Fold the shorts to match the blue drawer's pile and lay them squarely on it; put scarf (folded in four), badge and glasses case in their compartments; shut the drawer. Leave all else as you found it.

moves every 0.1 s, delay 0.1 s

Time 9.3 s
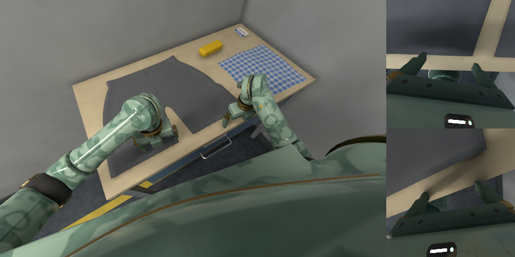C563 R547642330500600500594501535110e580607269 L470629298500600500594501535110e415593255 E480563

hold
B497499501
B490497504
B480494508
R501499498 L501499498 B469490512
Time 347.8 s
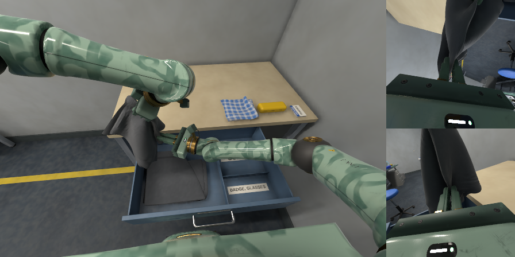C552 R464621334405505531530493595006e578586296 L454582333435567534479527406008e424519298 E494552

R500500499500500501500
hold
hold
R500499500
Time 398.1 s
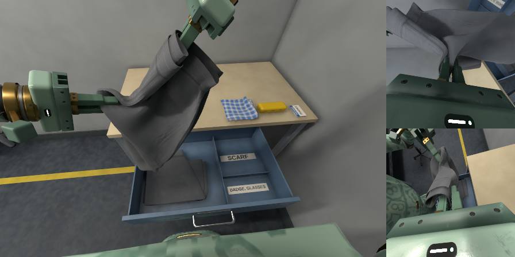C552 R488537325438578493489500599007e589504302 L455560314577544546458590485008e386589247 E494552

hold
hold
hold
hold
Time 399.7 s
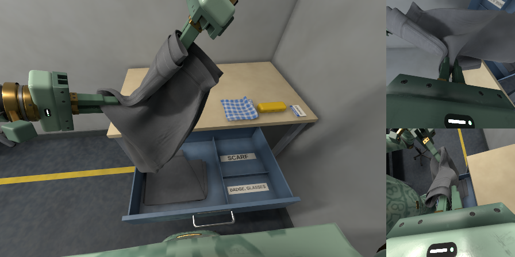C552 R488537325438578493489500599007e589504302 L455560314577544546458590485008e386589247 E494552

hold
hold
hold
hold
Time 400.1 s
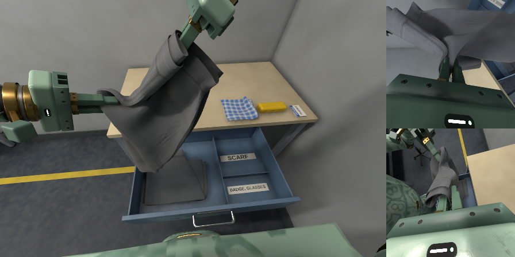C552 R488537325438578493489500599007e589504302 L455560314577544546458590485008e386589247 E494552

hold
hold
hold
hold
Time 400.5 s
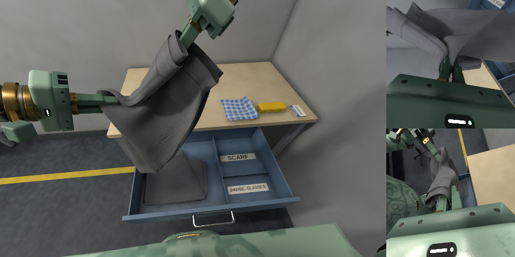C552 R488537325438578493489500599007e589504302 L455560314577544546458590485008e386589247 E494552

hold
hold
hold
hold
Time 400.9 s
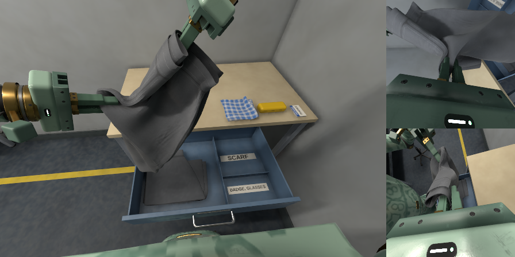C552 R488537325438578493489500599007e589504302 L455560314577544546458590485008e386589247 E494552

hold
hold
hold
hold
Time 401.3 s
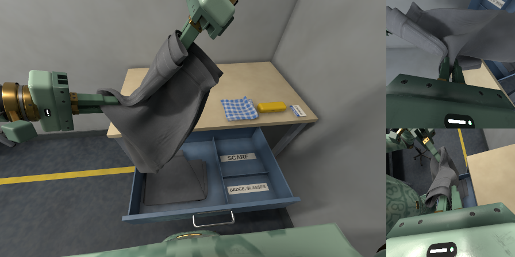C552 R488537325438578493489500599007e589504302 L455560314577544546458590485008e386589247 E494552

hold
hold
hold
hold
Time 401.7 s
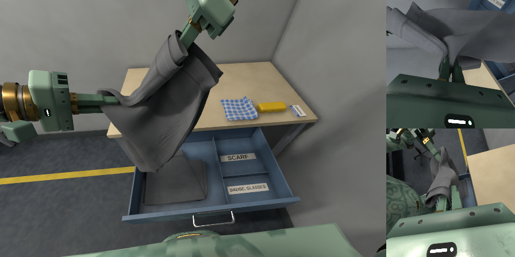C552 R488537325438578493489500599007e589504302 L455560314577544546458590485008e386589247 E494552

hold
hold
hold
hold
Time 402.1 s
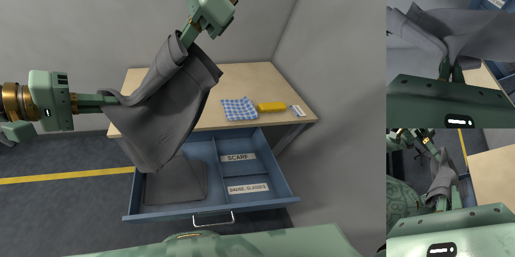C552 R488537325438578493489500599007e589504302 L455560314577544546458590485008e386589247 E494552

hold
hold
hold
hold
hold
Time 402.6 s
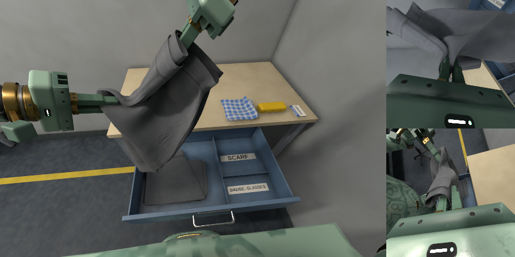C552 R488537325438578493489500599007e589504302 L455560314577544546458590485008e386589247 E494552

hold
hold
L500499499500500500512
hold
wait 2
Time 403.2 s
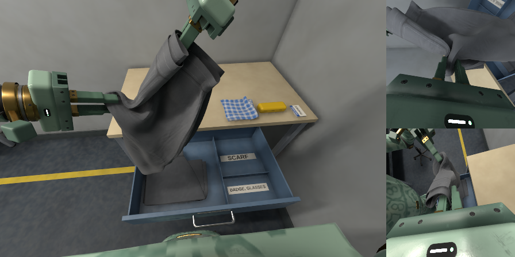C552 R488537325438578493489500599007e589504302 L455560314577544546458589485020e386589247 E494552

L500500500500500500515
hold
R501498499500500500500
hold
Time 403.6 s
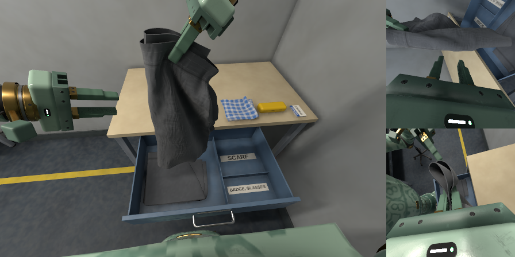C552 R488537325438578493489500599007e589504302 L455560314577544546458589485035e386589247 E494552

R500499499 L500499499500500500515
L499499498
L497498497
R500500499500500499500 L495497496
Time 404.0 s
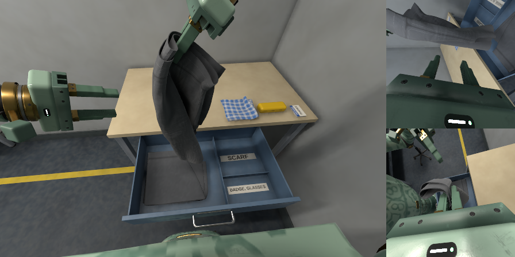C552 R488537325438578493490500599007e589504302 L455560313577544546458589485050e385588246 E494552

R500501499 L492495495498499500500
R500501499500500498500 L487492491497498499500
R501502499500500497500 L483489489496498499500
R500502499501500497500 L481488488496498500500e485487489
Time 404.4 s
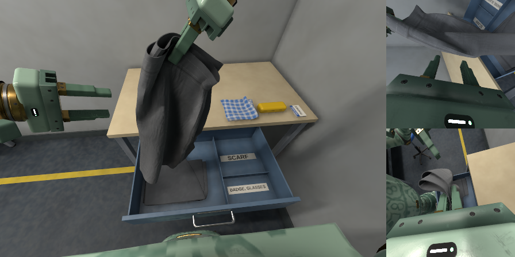C552 R488538324440580493489501599007e588504302 L451557310576545546459589481050e380584243 E494552

R500502499501500497500 L481489489496498500500
R501503499500500497500 L483490490496499499500
R500503499500500497500 L486491493495498499500
R500503499501500497500 L489493498491496499500
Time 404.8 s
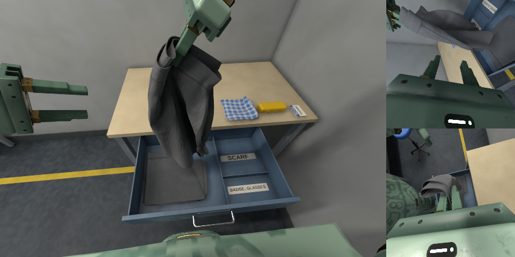C552 R488540324444583494490500599007e586502302 L443553306576547545460588475050e375578238 E494552

R500503500501500498500 L492495501488495499500
R501503500500500498500 L494497504487494499500
R501502500500500497500 L496498506488494498500
R500501499500500497500 L496498506488494498500
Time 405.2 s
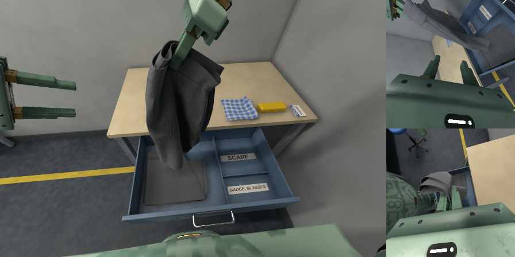C552 R488541324447585494490500599007e585502302 L439551307573554543464583457050e370569238 E494552

R500502499500500497500 L496498505487494498500
R500502499500500497500 L496498506487494498500
R501502499501500497500 L497498506487494499500
R501502499501500497500 L497497506487494499500
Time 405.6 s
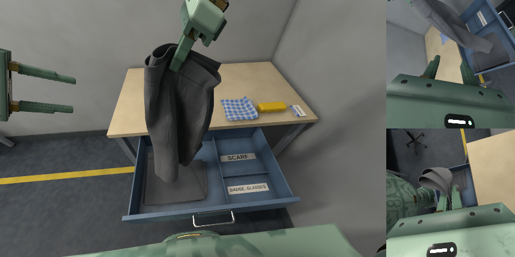C552 R488543324451587495490500599007e583500302 L438551310571559538471574439050e367560241 E494552

R501502499 L496497505488494498500
R500502500500500498500 L496497505488494498500
R500502500500500497500 L497497505487494499500
R500501499500500497500 L500496504487494499500
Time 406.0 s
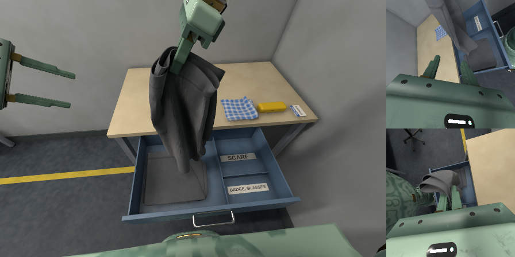C552 R488544324455589495490500599007e581500302 L436550313569565533479561424050e367555245 E494552

R500501499500500497500 L501495503487494498500
R500501499501500497500 L503493503488494498500
R500501499501500497500 L504493502488494498500
R501501499500500497500 L505492502487494498500
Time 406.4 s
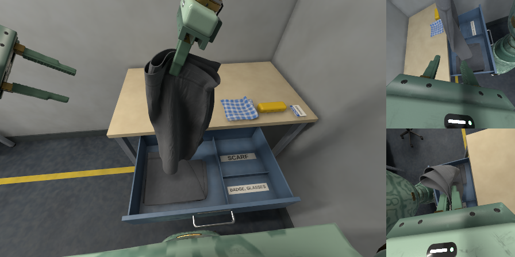C552 R488545324459591496490500599007e579498302 L436548314568569526488545412050e368551251 E494552

R501501500500500497500 L505492502487494499500
R501501500500500497500 L505492501487494499500
R500501499500500497500 L505492501487494498500
R500501499501500497500 L505492501488494498500
